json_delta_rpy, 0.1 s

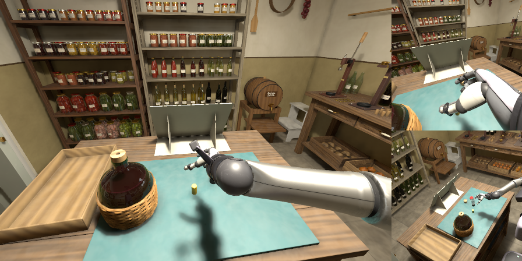R 528 -92 217, 55 60 -58, 74 -68 -1, 38, tips 13 4 106, 13 73 106, 5 37 62, -9 34 55. Base. Camera 140 -20 537, 86 -17 -48, -19 -98 0

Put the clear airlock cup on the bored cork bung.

{"arm": {"position": {"x": 3.7, "y": -17.3, "z": -15.0}, "rotation": {"roll": 0.0, "pitch": 0.1, "yaw": -1.7}, "grip": 0.50}}
